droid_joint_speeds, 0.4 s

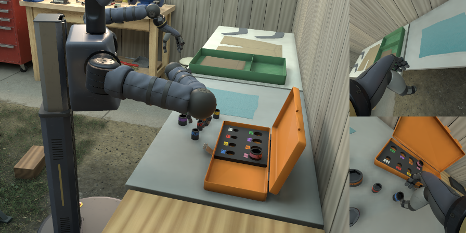R joints 83 30 -92 129 53 -115 127, 435 -112 78, 1 0 -100, 82 -58 1, 43, tips 15 18 124, 24 76 125, 7 76 125, -10 40 66, -21 39 60. L joints 68 101 -55 117 86 -65 23, 436 469 204, 0 -1 -100, -100 -6 0, 60, tips 15 -9 124, 21 -84 126, 4 -85 125, -12 -85 122, -28 -87 109. Torso joints 615. Base. Camera 73 -1358 726, 19 88 -44, 98 -19 5

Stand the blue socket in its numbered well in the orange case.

[0.05, -0.03, -0.12, -0.01, 0.02, 0.07, 0.10, 0.55, 0.000, 0.000, 0.000, 0.000, 0.000, 0.000, 0.000, 0.000, 0.000, 0.000, 0.000, 0.000, 0.000, 0.000, 0.000, 0.00, -0.02, 0.01, 0.00, -0.02, -0.02, 0.01, 0.37, 0.000, 0.000, 0.000, 0.000, 0.000, 0.000, 0.000, 0.000, 0.000, 0.000, 0.000, 0.000, 0.000, 0.000, 0.000, 0.000, 0.000, 0.000, 0.000]
